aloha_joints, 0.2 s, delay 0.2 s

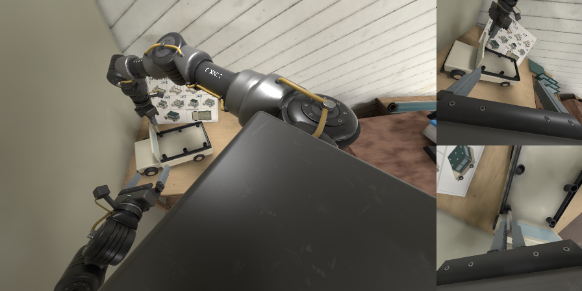R joints 88 13 -117 45 -68 18 38, 666 -254 210, 0 0 -100, -100 4 0, 11. L joints 21 19 -57 134 -21 -58 -113, 386 -68 317, 52 -77 -38, -68 -64 36, 110. Torso joints 926. Base. Head -52 57. Camera 93 -55 788, 33 -42 -84, -79 -62 0
[0.375, 0.333, -1.003, 2.341, -0.374, -1.004, -1.967, 1.00, 1.536, 0.222, -2.047, 0.780, -1.192, 0.313, 0.671, 0.10, 0.926, 0.000, 0.000, 0.000, -0.908, 1.003]

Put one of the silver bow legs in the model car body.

[0.375, 0.334, -1.003, 2.341, -0.374, -1.004, -1.967, 1.00, 1.480, 0.177, -2.086, 0.659, -1.155, 0.355, 0.633, 0.00, 0.926, 0.000, 0.000, 0.000, -0.906, 1.002]
